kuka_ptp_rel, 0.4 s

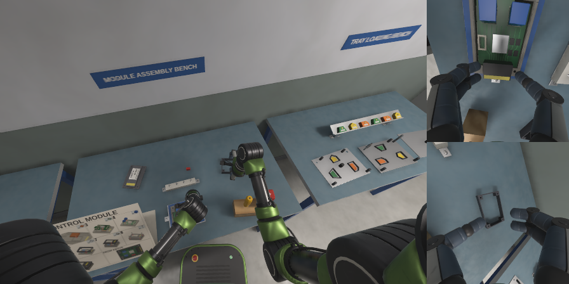R joints -11 0 108 14 -109 17, 521 -102 190, 58 16 -80, 81 -16 56, 38, tips 0 -28 129, 12 27 131, -12 27 131. L joints -39 -19 105 -35 -64 -118, 345 82 61, -1 1 -100, 97 24 -1, 59, tips 0 39 145, 12 -37 147, -12 -37 147. Torso joints 823. Base. Camera 105 -2 968, 58 -1 -82, -2 -100 0

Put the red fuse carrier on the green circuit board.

R: PTP_REL {A1 0.14, A2 -0.02, A3 -0.03, A4 0.00, A5 0.01, A6 -0.15}
R: GRIP(37.6)
L: PTP_REL {A1 0.11, A2 0.04, A3 0.54, A4 0.12, A5 -0.58, A6 -0.26}
L: GRIP(58.5)
L: SET_thumb({thumb_x 0.0, thumb_y -1.2, thumb_z 0.2})
